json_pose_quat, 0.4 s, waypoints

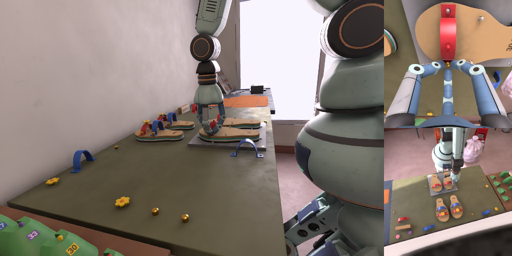R 318 -23 55, 0 0 -100, -86 52 0, 10, tips 0 -15 146, 12 6 146, -9 6 145. Base. Camera 161 571 254, 33 -90 -29, -94 -32 -8
{"arm": {"position": [0.318, -0.023, 0.055], "rotation": [0.000, 0.492, -0.871, 0.001], "gripper": 0.010, "thumb": [0.000, -0.015, 0.146], "index": [0.012, 0.006, 0.146], "middle": [-0.009, 0.006, 0.145]}, "base": [0.000, 0.000, 0.000]}

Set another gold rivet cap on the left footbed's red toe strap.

{"arm": {"position": [0.318, -0.023, 0.057], "gripper": 0.009}}
